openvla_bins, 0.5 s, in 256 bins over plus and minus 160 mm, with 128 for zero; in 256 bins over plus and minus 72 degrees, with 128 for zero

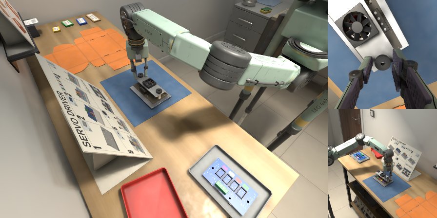R -106 -163 746, -1 63 78, -99 10 -10, 33. Base. Camera 564, 1 -62 -78

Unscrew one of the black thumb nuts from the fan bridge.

128 128 128 127 194 209 71 128 128 128
